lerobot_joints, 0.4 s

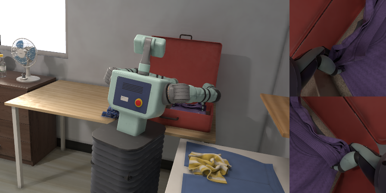R joints 82 43 -68 56 97 -69 30, 686 -197 44, -20 -6 -98, 92 33 -20, 16, tips 13 25 105, 17 53 106, 3 53 105. L joints 92 28 -80 69 87 -82 98, 622 12 45, -20 -6 -98, -97 -12 20, 14, tips 13 -26 105, 18 -53 105, 3 -52 105. Torso joints 184. Base. Camera -1227 -768 748, 82 47 -31, 52 -85 8
{"right_j1.pos": 82.5, "right_j2.pos": 42.9, "right_j3.pos": -67.5, "right_j4.pos": 56.0, "right_j5.pos": 97.4, "right_j6.pos": -68.7, "right_j7.pos": 30.3, "right_grip.pos": 19, "right_thumb_x.pos": 12.9, "right_thumb_y.pos": 25.1, "right_thumb_z.pos": 104.8, "right_index_x.pos": 17.5, "right_index_y.pos": 53.2, "right_index_z.pos": 105.7, "right_middle_x.pos": 3.4, "right_middle_y.pos": 53.5, "right_middle_z.pos": 105.2, "left_j1.pos": 92.4, "left_j2.pos": 27.8, "left_j3.pos": -80.4, "left_j4.pos": 69.2, "left_j5.pos": 86.7, "left_j6.pos": -82.0, "left_j7.pos": 98.3, "left_grip.pos": 17, "left_thumb_x.pos": 12.9, "left_thumb_y.pos": -25.9, "left_thumb_z.pos": 104.6, "left_index_x.pos": 17.5, "left_index_y.pos": -52.6, "left_index_z.pos": 105.2, "left_middle_x.pos": 3.2, "left_middle_y.pos": -52.2, "left_middle_z.pos": 105.3, "t1.pos": 184.3, "forward.pos": 0.0, "left.pos": 0.0, "turn_left.pos": 0.0}

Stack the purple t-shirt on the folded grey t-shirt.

{"right_j1.pos": 81.6, "right_j2.pos": 43.7, "right_j3.pos": -67.3, "right_j4.pos": 58.3, "right_j5.pos": 93.7, "right_j6.pos": -64.4, "right_j7.pos": 30.5, "right_grip.pos": 38, "right_thumb_x.pos": 12.6, "right_thumb_y.pos": 15.5, "right_thumb_z.pos": 103.8, "right_index_x.pos": 17.5, "right_index_y.pos": 59.7, "right_index_z.pos": 105.2, "right_middle_x.pos": 3.5, "right_middle_y.pos": 59.3, "right_middle_z.pos": 105.3, "left_j1.pos": 92.4, "left_j2.pos": 28.0, "left_j3.pos": -81.5, "left_j4.pos": 70.6, "left_j5.pos": 82.2, "left_j6.pos": -81.1, "left_j7.pos": 100.7, "left_grip.pos": 36, "left_thumb_x.pos": 12.2, "left_thumb_y.pos": -17.9, "left_thumb_z.pos": 104.1, "left_index_x.pos": 17.6, "left_index_y.pos": -58.9, "left_index_z.pos": 105.3, "left_middle_x.pos": 3.1, "left_middle_y.pos": -59.2, "left_middle_z.pos": 105.3, "t1.pos": 184.3, "forward.pos": 0.1, "left.pos": -0.1, "turn_left.pos": 0.0}
